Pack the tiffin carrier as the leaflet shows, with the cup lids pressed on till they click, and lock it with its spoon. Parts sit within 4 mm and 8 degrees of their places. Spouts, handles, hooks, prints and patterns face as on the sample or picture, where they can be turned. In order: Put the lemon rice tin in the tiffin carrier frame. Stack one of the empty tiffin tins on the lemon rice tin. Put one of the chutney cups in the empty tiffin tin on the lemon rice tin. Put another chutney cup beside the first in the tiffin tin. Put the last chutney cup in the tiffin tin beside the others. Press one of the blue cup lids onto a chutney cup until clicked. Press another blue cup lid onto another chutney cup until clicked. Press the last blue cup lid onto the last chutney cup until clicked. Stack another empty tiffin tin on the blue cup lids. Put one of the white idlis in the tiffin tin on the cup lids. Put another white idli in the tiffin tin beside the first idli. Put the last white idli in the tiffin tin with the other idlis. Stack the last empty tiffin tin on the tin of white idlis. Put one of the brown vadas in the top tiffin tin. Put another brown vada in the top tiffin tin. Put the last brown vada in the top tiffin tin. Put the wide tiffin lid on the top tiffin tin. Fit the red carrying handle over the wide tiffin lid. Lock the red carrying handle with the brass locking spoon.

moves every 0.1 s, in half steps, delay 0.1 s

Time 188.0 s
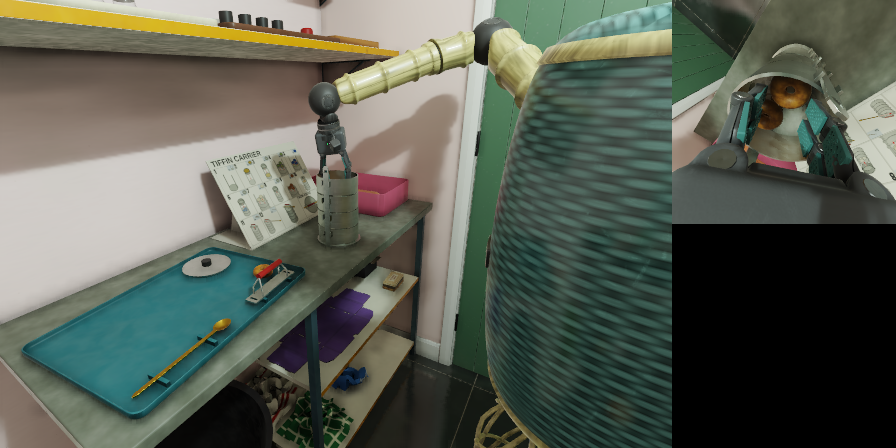C521 R502566512513598516401510513057e610478520

R497442506500496500500
R482456522499482501500
R467476537497464500500
R456494544497452500500
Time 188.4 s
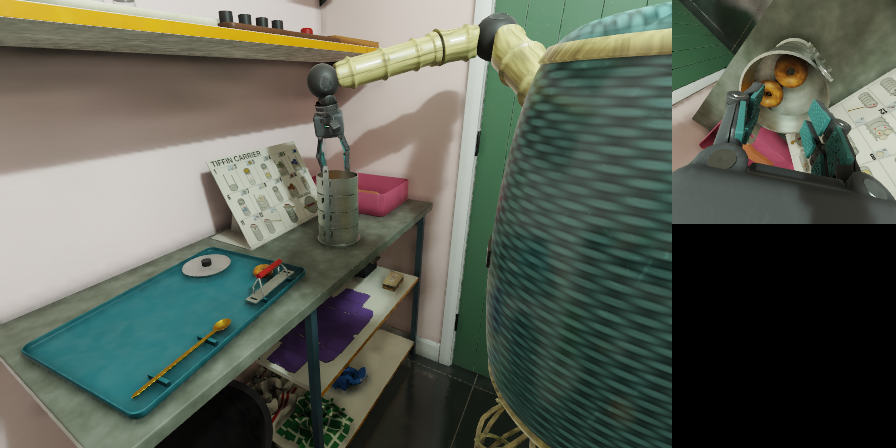C521 R497556518509598516401510494058e610476519

R453502550496448501500e479516507
R453506550496448501500e476522509
R454510547496448501500e472520508
R452518540494446500500e467518506
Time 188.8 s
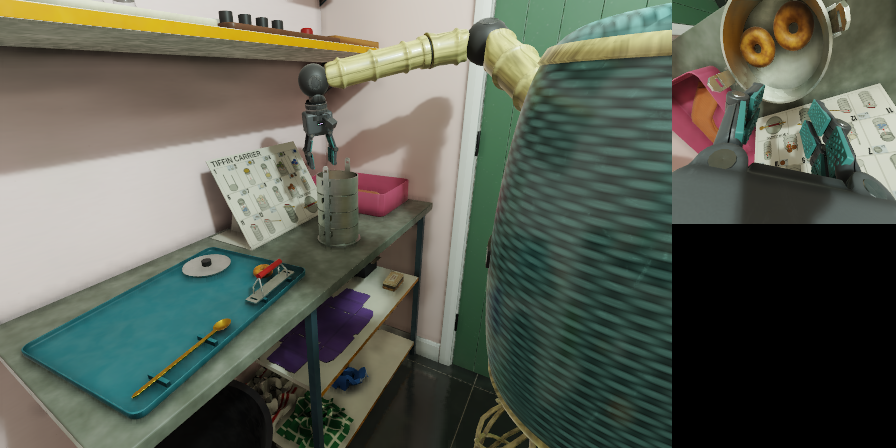C521 R488558528503599515409509460058e604479520

R450526528493448498500e459518506
R449540504492454497500e449518504
R450552479490460496500e445520503
R456558451489468494500e442518500
